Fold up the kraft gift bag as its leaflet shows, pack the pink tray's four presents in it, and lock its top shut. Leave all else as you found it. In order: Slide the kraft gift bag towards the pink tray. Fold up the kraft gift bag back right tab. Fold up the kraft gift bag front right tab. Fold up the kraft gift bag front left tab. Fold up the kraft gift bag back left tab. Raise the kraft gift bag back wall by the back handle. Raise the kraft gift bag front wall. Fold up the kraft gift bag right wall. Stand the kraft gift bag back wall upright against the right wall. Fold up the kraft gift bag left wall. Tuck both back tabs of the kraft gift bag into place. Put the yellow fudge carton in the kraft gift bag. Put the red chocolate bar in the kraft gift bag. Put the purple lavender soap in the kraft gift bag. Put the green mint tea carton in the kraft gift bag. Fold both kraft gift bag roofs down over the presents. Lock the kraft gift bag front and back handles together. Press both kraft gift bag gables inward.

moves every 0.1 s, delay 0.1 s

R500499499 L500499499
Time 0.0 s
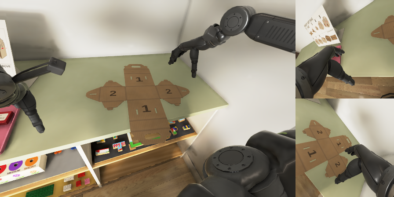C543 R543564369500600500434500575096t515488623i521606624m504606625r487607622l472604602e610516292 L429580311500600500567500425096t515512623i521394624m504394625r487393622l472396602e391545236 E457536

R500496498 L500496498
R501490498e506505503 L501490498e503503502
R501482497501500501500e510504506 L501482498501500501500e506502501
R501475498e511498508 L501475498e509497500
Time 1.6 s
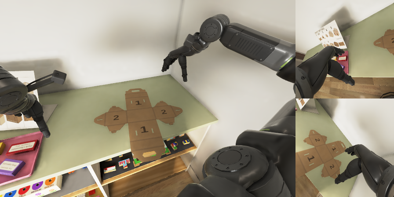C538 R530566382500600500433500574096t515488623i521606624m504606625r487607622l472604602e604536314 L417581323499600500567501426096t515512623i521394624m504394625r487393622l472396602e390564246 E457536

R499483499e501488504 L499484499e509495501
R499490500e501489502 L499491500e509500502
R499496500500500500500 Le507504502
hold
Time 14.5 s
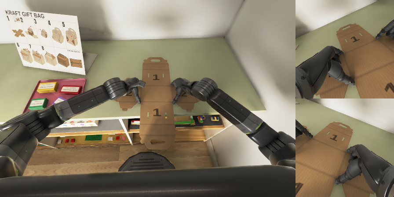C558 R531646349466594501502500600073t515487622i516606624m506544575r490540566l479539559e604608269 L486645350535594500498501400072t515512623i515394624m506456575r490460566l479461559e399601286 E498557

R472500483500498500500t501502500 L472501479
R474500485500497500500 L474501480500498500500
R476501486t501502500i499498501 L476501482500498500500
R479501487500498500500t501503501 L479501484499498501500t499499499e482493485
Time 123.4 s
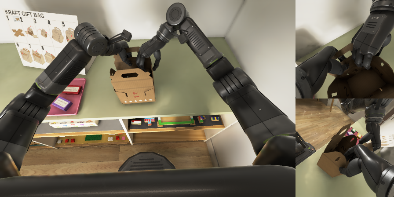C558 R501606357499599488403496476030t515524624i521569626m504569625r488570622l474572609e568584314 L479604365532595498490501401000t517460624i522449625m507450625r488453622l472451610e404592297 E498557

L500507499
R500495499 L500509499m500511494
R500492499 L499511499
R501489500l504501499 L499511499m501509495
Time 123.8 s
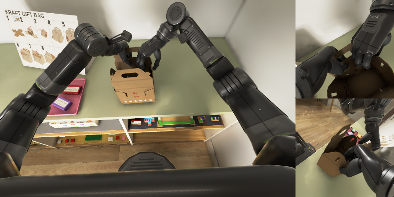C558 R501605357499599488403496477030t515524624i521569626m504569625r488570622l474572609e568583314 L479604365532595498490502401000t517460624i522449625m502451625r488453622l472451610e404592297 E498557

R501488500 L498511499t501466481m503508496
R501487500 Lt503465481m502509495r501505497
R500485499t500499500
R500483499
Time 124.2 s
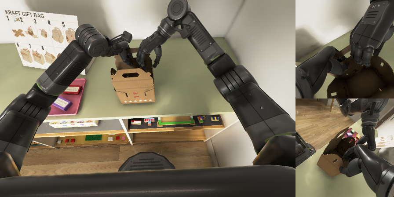C558 R502601358499599488403496476029t515525624i521569626m504569625r488570622l474572608e568581316 L480604365532595498490502401000t518460624i522449625m502451625r488452622l472451610e404592297 E498557

R499482499l504501500
R499482499l504501500
R499481498
R500481498l503502500
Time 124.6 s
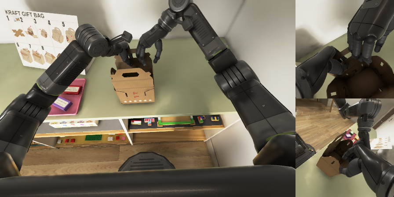C558 R502594358499599488403496476030t515524624i521569626m504569625r488570622l473571609e567578317 L480604365532595498489502401000t518460624i522449625m502451625r488452622l472451610e404592297 E498557

R500481499
R500481499e501488504 L496509499
R499482499l504502500 L497506499r500503498
R500485499 L498501499
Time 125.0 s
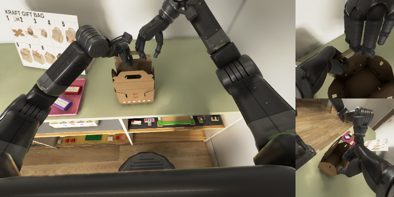C558 R502588357499599488403496476030t515524624i521569626m504569625r487570622l475573609e567575318 L479606365531595498490501401000t518459624i522448626m502451625r488454621l472451610e404593297 E498557

R500487499l498499500 L499499498
R500490499
R500494499l497499500 L500499498
hold
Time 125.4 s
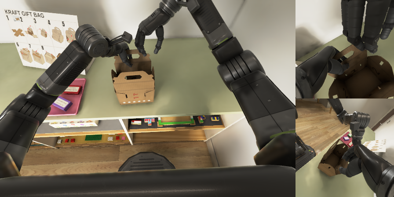C558 R502583357499599488403496476030t515524624i521569626m504569625r487570622l474572609e567571318 L479606364531595497490500400000t518459624i522448626m502451625r488453621l472451610e405592297 E498557

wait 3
R501499498 Lt503466480i497522488
L501498499
hold
hold
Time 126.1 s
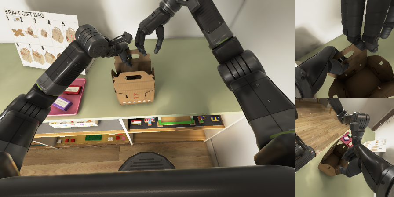C558 R502583357499599488403496476030t515524624i521569626m504569625r487570622l473572609e567571319 L479606364531595497490500400000t518459623i521447626m502451625r488454621l472451610e405592297 E498557

R501499499
hold
Rt500499500i500501500m500501500r500501500l500501500 Lt502470484i498521490r500501500
R507500500497505501500t500494500i500507500m500507500r500507500l500506500 L501500499t501485494i499510496m502504498
R516501501494511503500t500488500i500512500m500512500r500512500l500511500 L501502499t500501500i500499500m500499500r500499500
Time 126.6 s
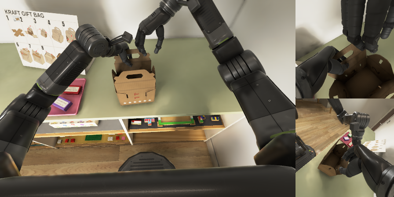C558 R503583357498599487403495478033t515523624i521571626m504571625r487572622l473574609e568572318 L479605364531595497490500400000t518459623i521447626m502451625r488454621l472451610e405592297 E498557

R524501502492515505500t500484500i500516500m500516500r500514500l500516500 Ll500499500
R525501501491516505500t500482500i500517500m500517500r500516500l500516498 Lt500501500i500498500m499498500r500498500l500498500
R525501501491517505500t500482500i500518500m500518500r500517500l500514496 L500492499t500501500i500498500m499498500r500497500l500497500
R524501501491516505500t500482499i500517499m500518500r500516500l500513495 L500480499t500503500i500496500m499496500r500496500l500495500
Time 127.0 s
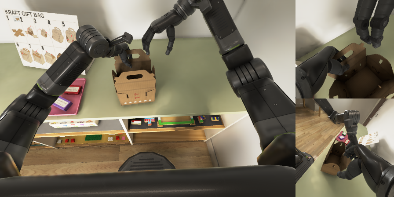C558 R512584357488596477401487501075t515502625i521592626m503592626r487591622l472593607e577577314 L479605364531595497490500400000t518461624i521444626m501449625r488452621l472449610e405592297 E498557

R523502502491516505500t500485498i500513498m501515499r500513500l499511495 L500470499t499511500i500491499m499489500r498484502l500486501
R522502501491516505500m501509500r500509500 L501469498t498515501i500487500m500484501r499484502l499481500e501483511
R520504500492516505500i500504499r500506500l500503498 L500469499t498518501i500484500m501482501r500480501l500483500
R518505500492516505500t500499500m500501500 L499469499t498518500i500483500m501485500r499481500l500486500
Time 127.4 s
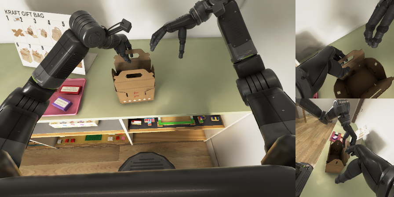C558 R519585358476592470404482522096t515488623i521605624m504606625r487605622l472604603e584581310 L479595364531595497490500400023t516473624i521434626m501436625r486437622l471434610e405588300 E498557

R515508499491517505500 L494470497500499499500t499519500i500483500m503483500r501479499l500481499
R512508499491516505500 L488472494500499497500t500519500i500483500m502481500r501484500l501480498
R510511498491516505500 L476481490500499494500t500519500i500483500m502479500r501482500l500481496
R507512498491516505500 L464491486500498492500t500518499i500486501m501480500r501485499l501485494
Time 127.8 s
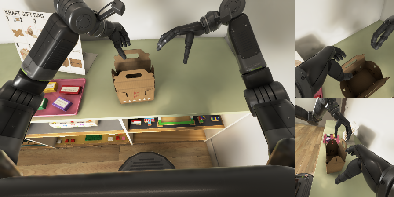C558 R524588358462586466413480546096t515488623i521606624m504606625r487607622l473601604e591587303 L476584363533594498491501400068t515496625i521412626m503413626r487414622l472410609e404583302 E498557

R504514497491517505500 L456500483500497490500t500513498i500486498m500484499r500486499l501490495
R502514497491516505500 L456501482500497490500i500490498r500491500l500492496
R501517496491516505500 L457503481500498489500r500493500
R499518496491516505500e512515478 L457504481500498489500r500495500
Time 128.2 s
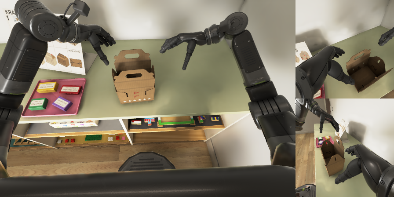C558 R526595357446577467430482569096t515488623i521606624m504606625r487607622l473601604e597596293 L458583356548588499496502400096t515511623i521394624m504395625r487396622l472397603e387587286 E498557

R497519495492516505500 L462510482500497488500
R497520495492516505500 L467517482500496487500r500499500
R496520495491516505500 L477528484499496486500
R496520495491517505500 L488535486499496485500
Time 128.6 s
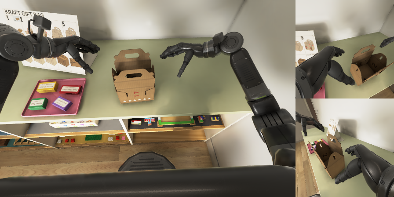C558 R524602356434569471449487585096t515488623i521606624m504606625r487607622l473601604e601601284 L445590350563578502501502400096t515512623i521394624m504394625r487393622l472396602e377591266 E498557

R496521495491517505500 L499540489500497485500
R496521495491516505500 L505543490500497486500
R496520495491516505500 L508544491500496487500
R496520495491516505500 L509545492500496487500
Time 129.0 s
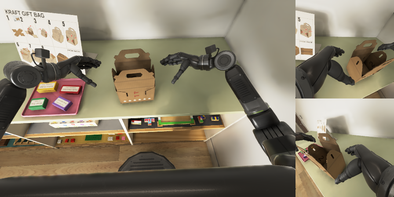C558 R522610355423561480471496596096t515488623i521606624m504606625r487607622l473601604e602607276 L446606346577564505506501400096t515512623i521394624m504394625r487393622l472396602e378600251 E498557

R497514496494512503500 L507531494500497491500
L503514497
R500501500
hold
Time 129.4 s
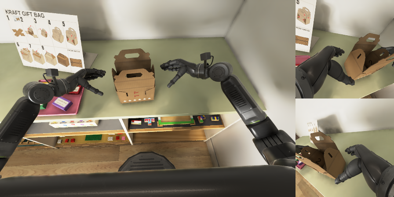C558 R521614354420558485482500598096t515488623i521606624m504606625r487607622l473601604e602609272 L448614345582557507509500400096t515512623i521394624m504394625r487393622l472396602e381604246 E498557

L501500500
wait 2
R500499500 L501499500
L501499501
hold
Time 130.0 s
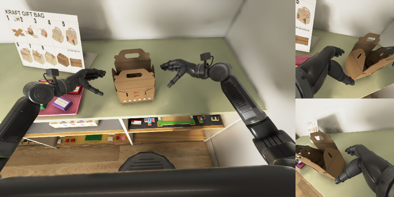C558 R521614354420558485481500598096t515488623i521606624m504606625r487607622l473601604e602609272 L448614344582557507509500400096t515512623i521394624m504394625r487393622l472396602e381604246 E498557

R500499500500500501500
hold
hold
hold
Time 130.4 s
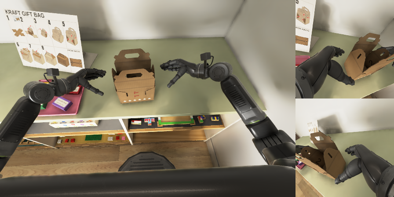C558 R521614354419557485481500598096t515488623i521606624m504606625r487607622l473601604e601609272 L448614345582558507509500400096t515512623i521394624m504394625r487393622l472396602e381604246 E498557

hold
Lt500502499i500498499m500499500
Lt500509496i500491495m500494497r500497499l500499499
Lt499516491i500486491m500486492r500490495l499494496
Lt499519488i500481486m500481488r500484489l498486489
Lt499516488m500482487r500483487l498483486
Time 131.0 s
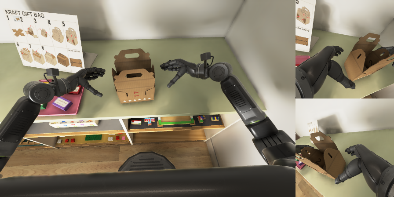C558 R521614354419557485481500598096t515488623i521606624m504606625r487607622l473601604e601609272 L448614345581558507509500400096t515527615i521380615m504381618r487384617l471391599e381604246 E498557

Lt501509492i500490491m500488490l498485485
Lt501504495r500491493l499491490
Lr500495496
Ll499496495
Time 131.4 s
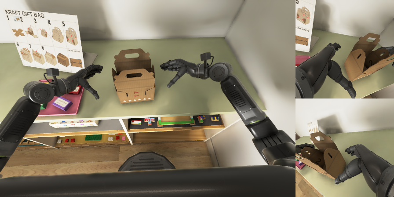C558 R521614354419557485481500598096t515488623i521606624m504606625r487607622l473601604e601609272 L448614345581558507509500400096t515536606i521371607m504370608r487370606l470378587e381604246 E498557

Rt500498500i500502500 Ll499497496
Rt500492496i500509495m500506497r500503498l499504498
Rt499484491i500513492m500513492r500508495l499506496
Rt501480487i500519487m500519487r500518488l498514490
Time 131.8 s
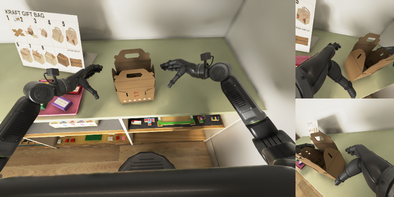C558 R521614354419557485481500598096t515483621i521610623m504610624r487608621l472603603e601609272 L448614345581558507509500400096t515536606i521370607m504369608r487369605l470376585e381604246 E498557

Rt500484488i500518486m500518487r500519486l498516487
Rm500512491l498517484
Rt500496496i500506494m500506495r500508493
Rt498499498
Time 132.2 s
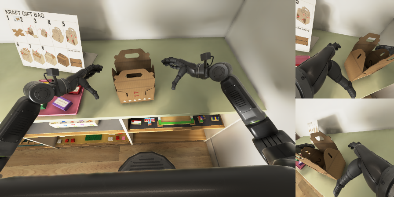C558 R521614354419557485481500598096t515464608i521629608m504630609r487629606l471620589e601609272 L448614345581558507509500400096t515536606i521370607m504369608r487369605l470377585e381604246 E498557

R500500500
R490506502t500500499l499504496 L509506506500501500500
R477515506500501500500 L521515514
R470520506l499503496 L528520517500502500500
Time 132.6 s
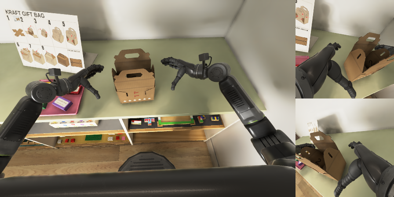C558 R517617355419557485482500598096t514464606i521630607m504631608r487631605l470624585e598611273 L452617347582558506507500400096t515536606i521370607m504369608r487369605l470377585e384607249 E498557

R473519504t501500500 L526518513
R477515499500501500500 L523515507
R480514496 L521513502
R482512496 L519512500
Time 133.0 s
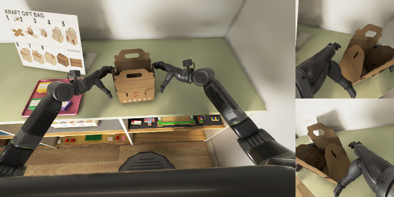C558 R507624356419557486483500599096t515464606i521630607m504631608r487631605l469625583e591615274 L461624351582557505506500400096t515536606i521370607m504369608r487369605l470377585e392613253 E498557

R482513496 L519513501
R487508497 L514509501
R494504498 L507504501
hold
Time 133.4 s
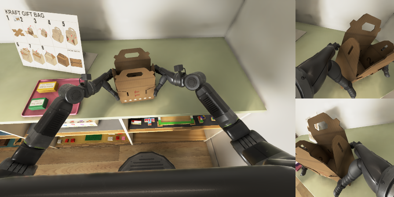C558 R501628355419557486483500599096t515464606i521630607m504631608r487631605l469625583e588617274 L467628351582557505506500400096t515536606i521370607m504369608r487369605l470377585e396616254 E498557

hold
L500499499
hold
hold
L499499499
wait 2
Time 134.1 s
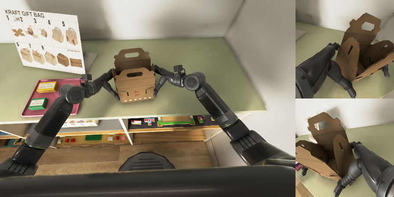C558 R501628355419557486483500599096t515464606i521630607m504631608r487631605l469625583e588617274 L467628351582558505506500400096t515536606i521370607m504369608r487369605l470377585e396616254 E498557

hold
Rt500503504i500494505m500495504r500496504l501497504 Lt500496504i500504504m500504504r500504504l502504505
Rt500509508i500488509m500490508r500490508l502493508 Lt500491508i500509508m500510508r500510508l502509509
Rt500512509i500485511m500487510r500487510l502491510 Lt500489509i500511510m500512510r500512510l502512511
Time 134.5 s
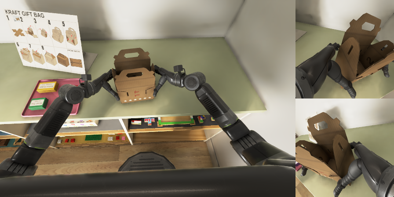C558 R501628355419557486483500599096t515465608i521628609m504628610r487629607l470623585e588617274 L467628351582558505506500400096t515535608i521372609m504371610r487371607l471379588e395615254 E498557

Rt501503504i500500499m500488509r500487509l502491509 Lt500490508i500512509m500512509r500513509l501510509
Rt501498497i500501498m500491506r500491506 Lt500492505i500497497m500512508r500511507
Rt500507503i500491504m500500498r500497502 Lt500494504i499503501m500500499r500504502l499498498
Rt500520508i500483508m500496498 Lt500502497i499503501
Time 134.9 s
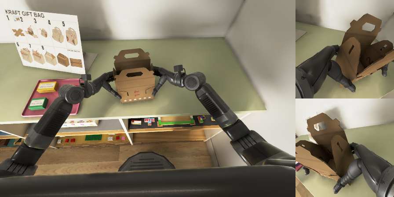C558 R501628355419557486483500599096t515469612i521622613m504617619r487614617l472613596e588617274 L466628351582558505506500400096t515524616i521379614m504385621r487387618l472391599e395615254 E498557

Rt501528512i500480508m500494499 Lt500501498i500508505m500499498r500501501l499500500
Rt502523509 Lt501499500i500507504m500503502r500503502l500502502
Rt502524507i499483506m500493504r500496502l500495503 Li500506503
Rt501524506m500494504r500496503l500495504 Lt500497502i500506503m500503502r500503502l500503502
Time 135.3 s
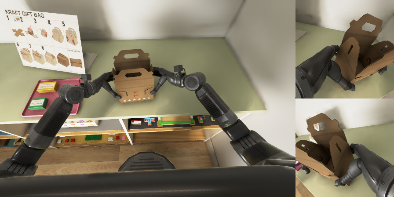C558 R501628355419557486483500598096t515484620i522612618m504611619r487614617l472612597e588617274 L466628351582558506507500400096t515523616i521385618m504385620r487389619l472391599e395615254 E498557

R500500499t502525505i498481507m500493504r500495503l500495503 L501500498t500495502i500507503m500503501r500503502l500503502
Ri498480507r500496502l500497502 Lt500494503i500507504m500503502
R500500498t502525505 L501499498t501493503i500508504m500504502r500502501l500502501
R499500497 L502499498t500493503i500509504m500504502r500502501l500502501
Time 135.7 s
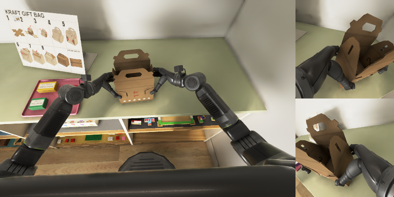C558 R502628355419557487483499599096t515484620i521612620m504609622r487609620l472607600e588617273 L466628351582557506507500400096t515520618i521386619m504388621r488391621l472394601e395616254 E498557

Rt502525505 Lt500492502i500511504
R499500497t503523504i499483505m500496500 L502500499t501491503i500512505m500504501
Rt503520504i499484505m500497501 L502500498t501490503r500502500
Rt502517504i499485505r500496501
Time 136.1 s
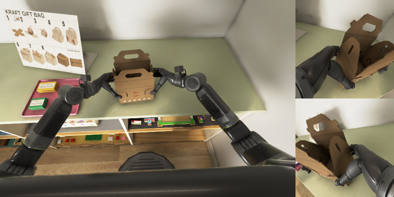C558 R502628354419557486483499599096t515485621i521613619m504610621r487609620l472606601e588617273 L466628350582557505507500400096t515519619i521385619m504390623r488393621l472396602e395615253 E498557

Rt502515503 Lt501489503i500515505r500504501
Rt502513503i499485505 Lt501489503i500514505m500504501r500503501
Rt502512502i499486505r500497501 Lt501488503i500515505r500504501
Rt502511502m500497500 Lt500487503m500504501r500505501
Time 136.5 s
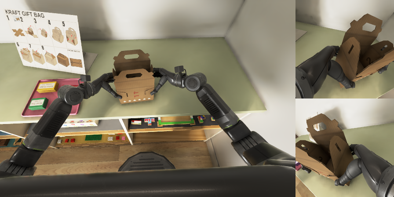C558 R502628354419557486483499599096t515484621i521614619m504611621r487609620l472606601e588617273 L466628350582557505506500400096t515518620i521386619m504391623r488393621l472396602e395615253 E498557

Rt502510502 Lt500486504i500515506m500505501r500504501
Ri499485506r500496501 Lt500485504r500505501
Rt502511502i499483506 Lt500486503
Lt500487503m500504501r500504501
R498500498 Lt501490502i500514505m500503500r500503501
Rt502510502i499484505r500496502 Lt500493501i500513505
Lt500495501i500512505m500502501
R498500496499501499500t502511502i499483505r500495502 L502500500500501500500t500493502i500513505m500503501r500504501
R497500493499503499500t502513503m499496502r500494502 L501499499500503500500t500487503i500517506m500504501r500504501
R497500490499505500500t502515503i499483505m499496501 L500499498500505500500t500487503
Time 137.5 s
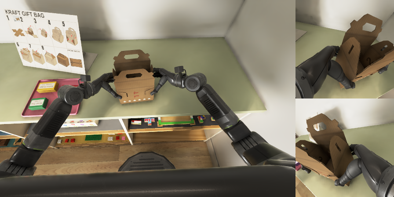C558 R502628353419558487484499599096t515484620i521613619m504610621r487608621l472606601e588618271 L466628350582557504505500400096t515519619i521386620m504391623r488394622l472396602e394615253 E498557

R497500489499506501500m500495501 L500500498500505500500t500488503i500514505m500503500
R496500489499505500500m500496501r501495501 L500500499500505500500t500490502
R496500490499505500500t502514503 L500499499500505500500
R497500492499504500500 L501499499500504500500
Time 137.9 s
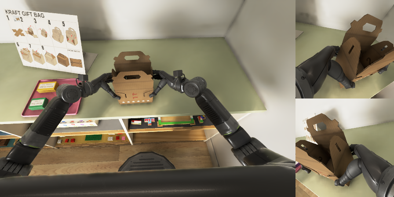C558 R501628350419558493491499600096t515484620i521612620m504610622r487608621l472606601e588620268 L465628349582557499499500400096t515518620i521386620m504391623r488394621l472396602e393613255 E498557

Rr500494502 Lt500489503i500515505m500504501r500505501
Lt500487504i500516506m500505501
Lt500486504i500517506
Rt501513502i499485505r500495502 Lt500486503i500515505r501504501
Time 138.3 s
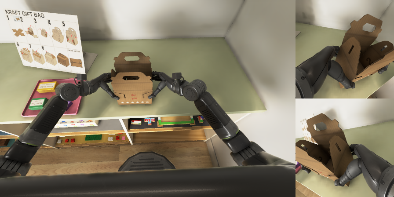C558 R501628349418558496494499600096t515484620i521612620m504610622r487607621l472606601e587621265 L465628349582557496495500400096t515519619i520387620m504392623r487394621l472396602e392612256 E498557

Rt502509503i500490504m500498501r500497501 L502500500t501489503i500510503m500502500r500502501
Rt500502501i500498501m500499500r500499500 Lt500498501i500502501m500501500r500501500
Rt500499500i500500499m500501500r500500499l500501500 Lt500501500i500499500m500499500r500499500l500499500
Rt500499499i500501499m500502499r500501499l500502499 Lt500502498i500498499m500499499r500499500l500498499
Rt501498498i500501499m500502498r500502499l500502498 Lt500502498i500499499m500498498r500498499l500497498
Rt501498498i500502499m500502498r500503499l500503498 Lt498502499i500499499m500497498r500498499l500497498
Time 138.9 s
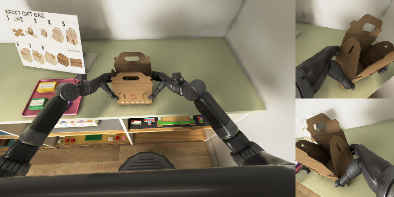C558 R501628348418558495494500600096t515481619i521615618m504612621r487609620l472608600e587621265 L465628349582557496495500400096t514521618i520384618m504390622r487392621l472394601e392612256 E498557

Rt501494497i500507495m500507495r500509494l500507494 Lt500505497i500494496m500491495r500491495l501493495
Rt501489493i500513490m500511493r500515489l499512490 Lt503511492i501489491m500487492r500485490l500490492
Rt500491494i500511492m500510494 Lt500509492i501492494
Rt497494496i500504498 Lt500504496i500497497r500492494l499495495
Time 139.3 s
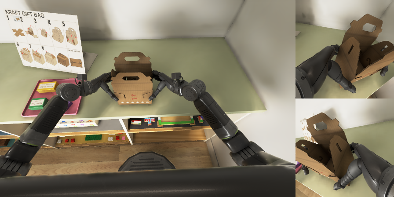C558 R500628348418558495494500600096t516470613i521626610m504622614r487623611l472618592e587621265 L466628349582557496495500400096t515532611i521375611m504378614r487379612l472384593e392613256 E498557

Rt499498498i500498502m500503499l499503497 Lr500496497l499495495
Rr501501500 Li500501501
R502498500 L499498500t501499501m500499500
R508494500 L493494500
